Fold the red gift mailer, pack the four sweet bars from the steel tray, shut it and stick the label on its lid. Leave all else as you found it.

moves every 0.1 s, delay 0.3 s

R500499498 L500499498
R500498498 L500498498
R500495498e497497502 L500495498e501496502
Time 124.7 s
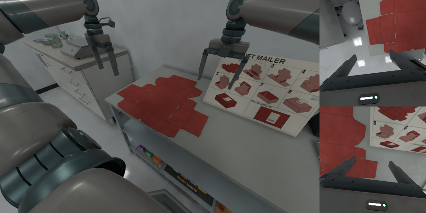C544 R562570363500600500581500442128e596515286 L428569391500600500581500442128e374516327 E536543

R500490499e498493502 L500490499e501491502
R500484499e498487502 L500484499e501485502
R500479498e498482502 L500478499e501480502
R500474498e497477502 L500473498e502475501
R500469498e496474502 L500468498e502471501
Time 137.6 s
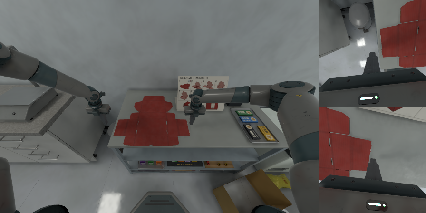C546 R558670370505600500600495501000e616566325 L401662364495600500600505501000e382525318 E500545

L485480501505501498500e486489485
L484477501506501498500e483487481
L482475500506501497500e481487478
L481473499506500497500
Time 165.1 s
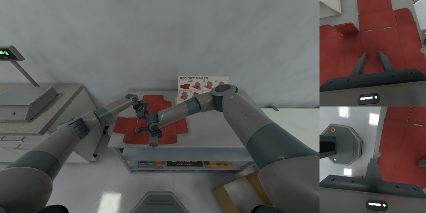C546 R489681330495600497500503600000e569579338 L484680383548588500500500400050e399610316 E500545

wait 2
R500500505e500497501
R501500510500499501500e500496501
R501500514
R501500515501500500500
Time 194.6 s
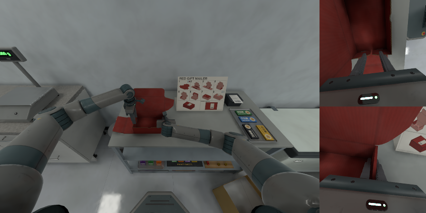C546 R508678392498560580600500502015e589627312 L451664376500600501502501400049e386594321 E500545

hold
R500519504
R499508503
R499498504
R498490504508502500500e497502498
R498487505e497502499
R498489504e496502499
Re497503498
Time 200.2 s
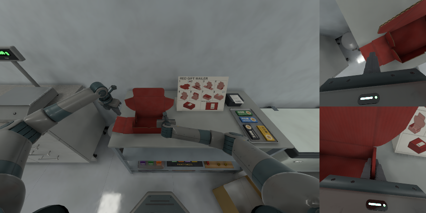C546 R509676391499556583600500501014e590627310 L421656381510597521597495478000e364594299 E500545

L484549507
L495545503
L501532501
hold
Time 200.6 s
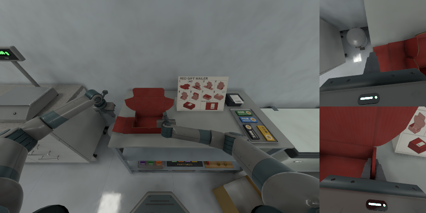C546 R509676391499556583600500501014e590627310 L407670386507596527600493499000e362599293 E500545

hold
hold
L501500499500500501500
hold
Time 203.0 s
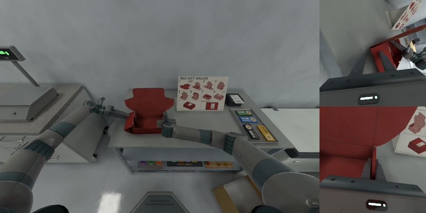C546 R509676391499556583600500501014e591627310 L436669386579558519561424479052e371615290 E500545

L535490504500495519500
L527492505503493526497
L518495505507490531495e502475523
L510500504512488535500e504477522
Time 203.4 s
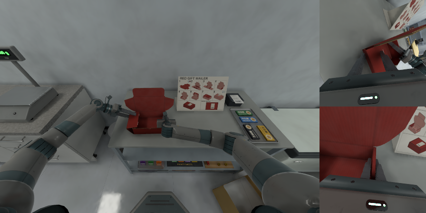C546 R509676391499556583600500501014e590627310 L448666386575563520566428480058e371615292 E500545

L505504504516486535496e511487521
L503508504520484534500e517498518
L502509505523484531500
L501507504520488522500
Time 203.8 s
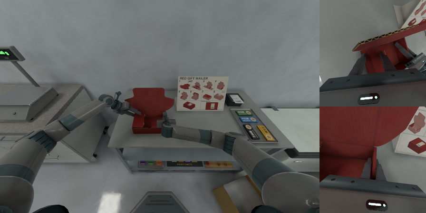C546 R509676391499556583600500501014e590627310 L454665388550582529587453485054e372608299 E500545

hold
L500502501506497505500
hold
hold
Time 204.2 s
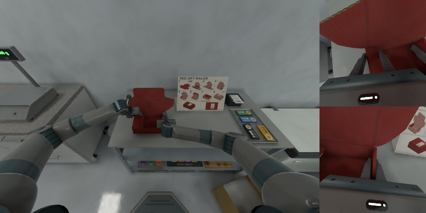C546 R509676391499556583600500501014e590627310 L455667389513584553599488494050e377609304 E500545

hold
L498507500508497503486
L495512500517495505500
L493517499523494506500
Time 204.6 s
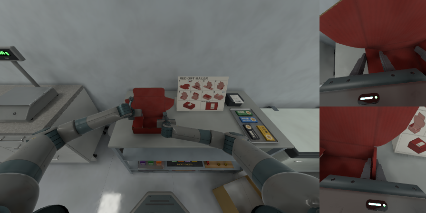C546 R509676391499556583600500501014e590627310 L455668390508581558600493496050e379610304 E500545

L494518498525495504500
L492512501522497503500
L492505502518498502486e499518480
L494501503513499501500
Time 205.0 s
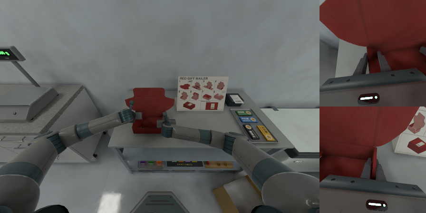C546 R509676391499556583600500501014e590627310 L453670390502573568600497500037e380616300 E500545

L495500503508499501490
L496502503505499501490
L498504502502499501490
L498508502501499500490
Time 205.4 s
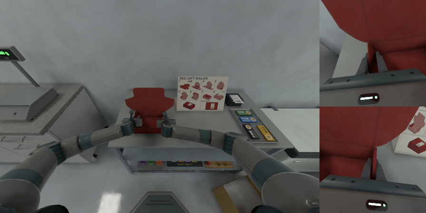C546 R509676391499556583600500501014e590627310 L451673390499558582600499502025e380623293 E500545

L499512502501499500492
L500516502
L501519502
L502522501
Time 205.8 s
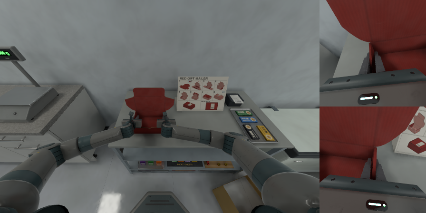C546 R509676392499556583600500501014e590627310 L450673391499555584600500502015e379624292 E500545

L502524501500499500497
L502525502
L502526502
L502526503
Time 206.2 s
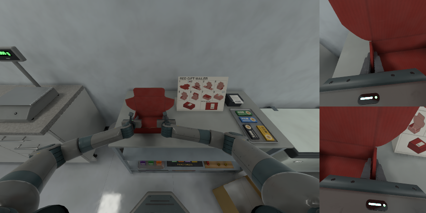C546 R509677392499556583600500501014e589627311 L450675391499555583600499502011e379624292 E500545

L502527503
L502527504
L502527504508499500500
L502529504
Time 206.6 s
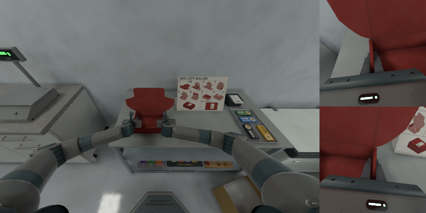C546 R509677393499556583600500501014e589627312 L450678391499559581600500502010e380624293 E500545

L502530504507498499504e511518489
L502531503e511518489
hold
hold
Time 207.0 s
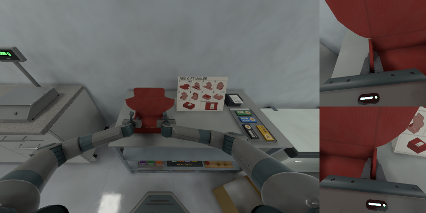C546 R509676393500556583600500500014e589627312 L450677392499558581600502500010e380624294 E500545

hold
hold
L501524502
L501517502
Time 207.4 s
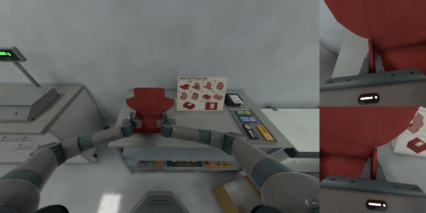C546 R509676393500556583600500500014e589627312 L450677392499558582600502499014e380624294 E500545

L501509502
R500506501503499500516 L501502502507496498516
L501501503
hold
L501501503
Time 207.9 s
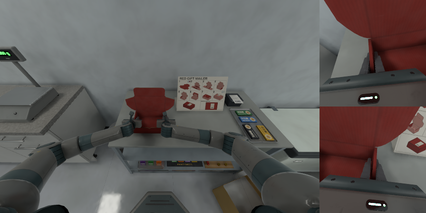C546 R509676392500556583600500500015e589627311 L450678391500560580600500500018e379623294 E500545

R502502501503500500500 L501499502506498501500
R503484499497500500500 L501481499499498500500e499492508
R504462495489499499505 L500461494491499501500e492475519
R507444487480496497500 L497443489484506504500
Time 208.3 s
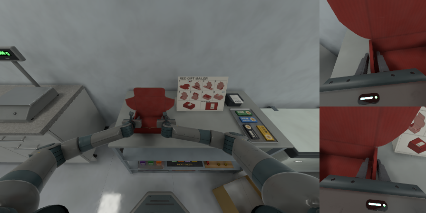C546 R509676392499556583600500501031e590627310 L450676391500557582600499501030e379624292 E500545

R511439472472490495517 L493438482478515509500
R518449455464483490500 L488448479477528514500
R524461443459477487513e528441525 L484460477477538517503
R530470434456472485500 L480471477477545519500
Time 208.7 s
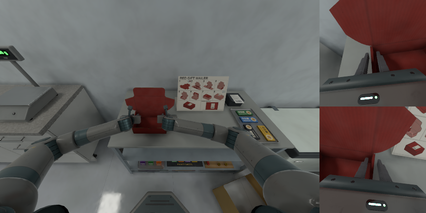C546 R510666389499567574600499503047e592621313 L450666388500566575600501499030e377618294 E500545

R531474433456472485500 L478475477478548519500
R524480448467478489500 L476476477478550520500
R515487468479487494500 L475476477478550519500
L474476477478550519500
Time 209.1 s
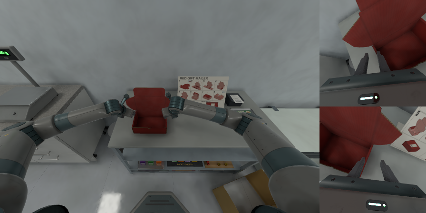C546 R518654373497591540596491528061e600604321 L445654382511583555590515460033e366597300 E500545

L473476477478550519503
L473476477478550520500
L473476479479548519500
L480481484485535514500
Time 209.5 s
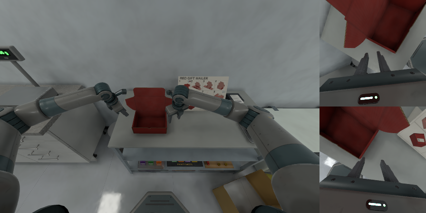C546 R523650363499598518590493544061e603596324 L437647375514596526553515417033e362581303 E500545

L488488490491521508500
R500500498
hold
hold
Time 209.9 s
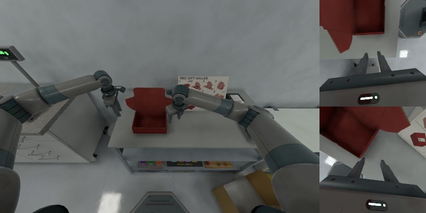C546 R523650363499599517590493544061e603596324 L429640370502600502507502400036e365571309 E500545

hold
hold
hold
hold
R501499499
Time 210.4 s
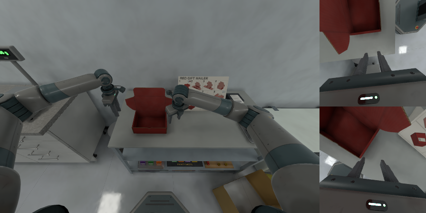C546 R523650363499599517590493544061e603596324 L428640369500600500502500400036e366570310 E500545

R502500499 L502499498
hold
R502500498
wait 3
B500499501
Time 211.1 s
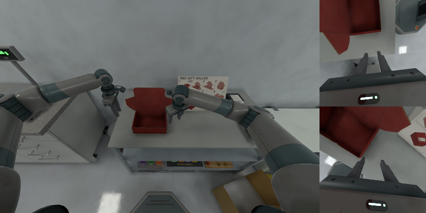C546 R523650363499599517590493544061e603596324 L428640369500600500502500400036e366570310 E500545

B500491508
B500478520
B500462534
L505498499 B500450544
B501444549
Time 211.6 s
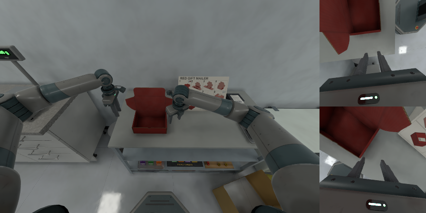C546 R524650362500599517590493544061e604596323 L429640369501600500502500400036e367570310 E500545

B501444550
B501450545
B500460537
B500475524
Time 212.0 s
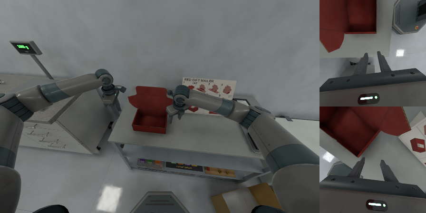C546 R524650363499598517590493544061e604596324 L429640369500600500502500400036e367570311 E500545

B500490510
hold
hold
hold
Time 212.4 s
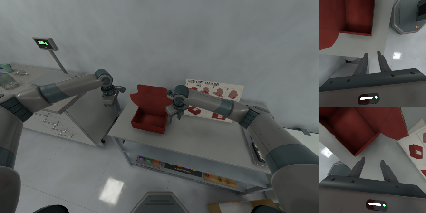C546 R523650363499599517590493544061e602596324 L428640369500600500502500400036e365570310 E500545

R502499499
hold
hold
hold
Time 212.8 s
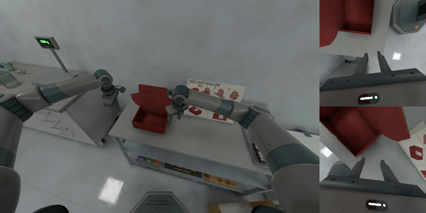C546 R524650362500599517590493544061e604596323 L429640369501600500502500400036e367570310 E500545

hold
R530501490499504500500 L501499513500505500500
R560502480498508501500 L503499527500510500500
R587504472497511501500 L504498540500514500500
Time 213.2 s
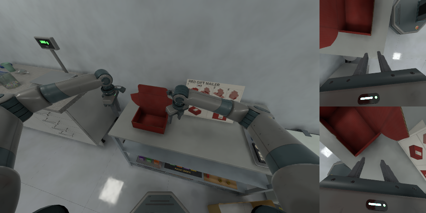C546 R523650362499599517590493544061e603596324 L428640369500600500502500400036e366570310 E500545

R597504469497513501500 L506498544500516501500
R600505467496513501500 L505498545501516501500
R599504468496513501500e574480434 L503499543501516500500
R599504467496513501500e569474430 L501499532501512500500
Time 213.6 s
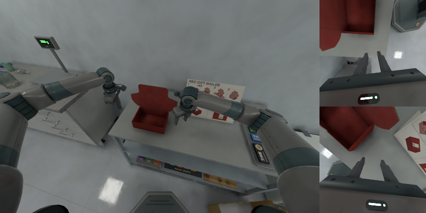C546 R537651358500599516592494538061e616596316 L429640375501600500494500400036e371570313 E500545

R598504467496513500500
R598503467497513500500
R598503467497513500500
R599504467497513501500
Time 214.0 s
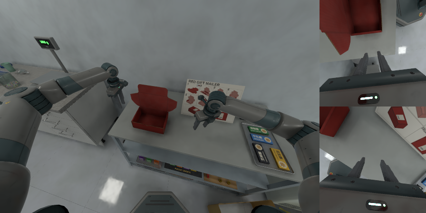C546 R567653349500599512597497525061e639591296 L429640389500600499478499402036e378570320 E500545

R599504468496513501500
R598504468496513501500
R598503468496513500500
R598503468497513500500
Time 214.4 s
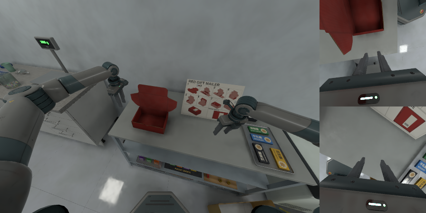C546 R598654340501600508599498511061e656580273 L430640391500600500475500403036e380570321 E500545

R598503468497513500500
R595509469497513500500
R588518471497512500500
R566535478498509500500
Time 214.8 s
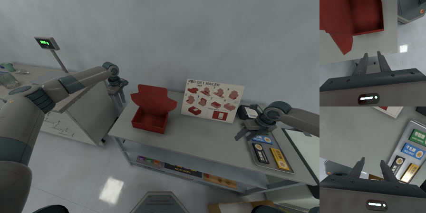C546 R629656330500600504600500498061e664568253 L429640391500600500475500403036e380570321 E500545

R542549486499506499500
R520543492
hold
L499499499
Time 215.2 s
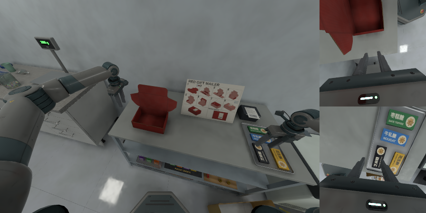C546 R657661322499600501599501484061e666561244 L429640391500600500475500403036e379570322 E500545

hold
hold
hold
hold
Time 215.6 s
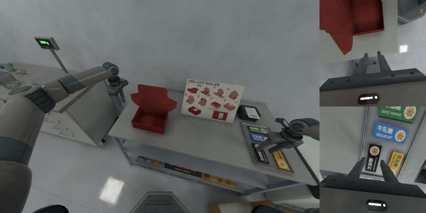C546 R662672320500600500598500482061e665564245 L429640391500600500475500403036e379570321 E500545

hold
R498498500
L498499499
hold
hold
